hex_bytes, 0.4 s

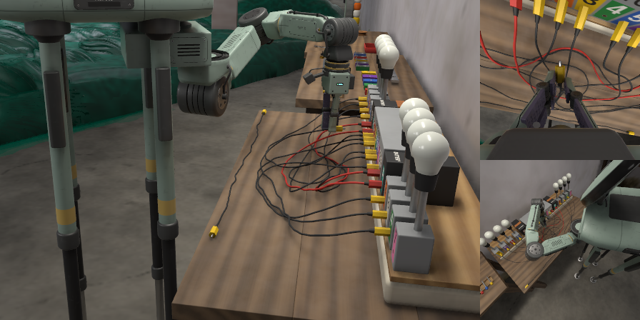R 255 456 1421, -1 100 1, 10 1 -99, 14. Base. Camera 588, 1 37 93, 100 -2 0

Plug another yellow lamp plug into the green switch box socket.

9BAA319327FE80CAB3FF3800800800
